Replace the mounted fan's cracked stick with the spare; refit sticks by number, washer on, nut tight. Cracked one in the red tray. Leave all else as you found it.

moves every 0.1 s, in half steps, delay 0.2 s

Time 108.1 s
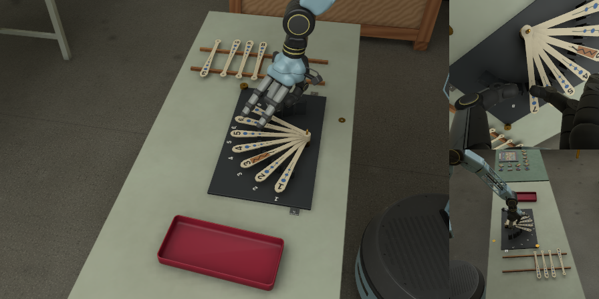C545 R533729522489599491427486433020t500477658i530623659m500520660r470625657e613572525

R503518480500488500500
R501516488
R500514498498498500500
R500508500
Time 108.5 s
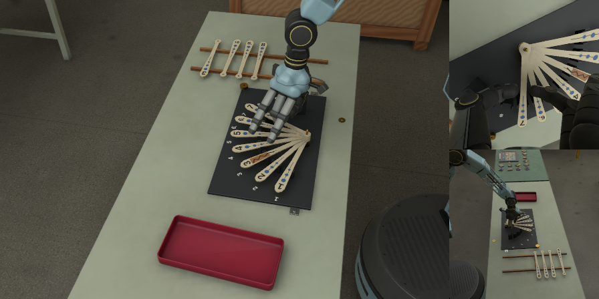C545 R535733515491599490437486423020t500477658i530623659m500520660r470625657e611574525

hold
R500500500
hold
hold
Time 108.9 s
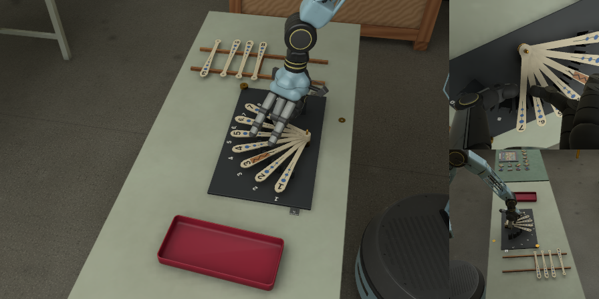C545 R535735515491599489438486423020t500477658i530623659m500520660r470625657e609575526

hold
R500508498t500504500i500502498m500497500
R498516496t500505500m500495500
R498514498t500505500
Rt500504500m500495500
Rt500503500m500495500
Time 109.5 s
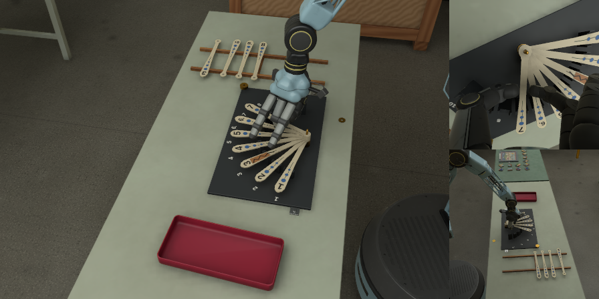C545 R535737514491599489438486423015t500480658i530622659m500518660r470625657e608576526

Rt500503500m500495500
Rt500504500m500495500
R500498500t500500499m500499499
R500488500t500502498i500500499m500496497r500496504
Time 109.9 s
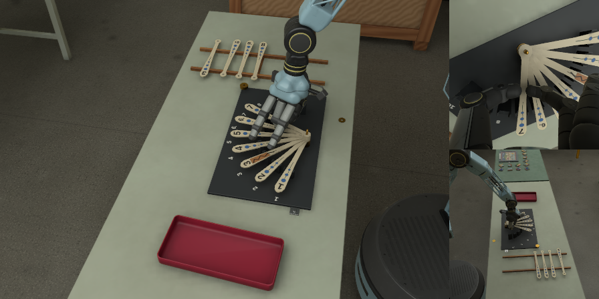C545 R535737514491599489438486423006t500484658i530622659m500513660r470625657e608576526

R500476500t500503497i500496504m500493495r500493506e515486487
R500466500i500493506r500493506e521482485
R500466498t500504498i500493506m500492496r500492506e521484489
R500480500i500493505r500492506e514492497
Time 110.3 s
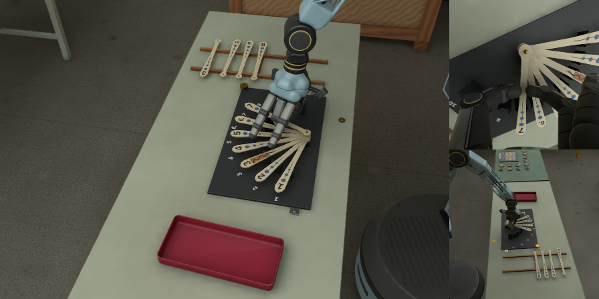C545 R535735514491599489438486423005t500484658i530619662m500513660r470622660e609575525

Ri500494504r500492506
Ri500497502r500492505
Rr500492505
R500498502i500502499r500493504
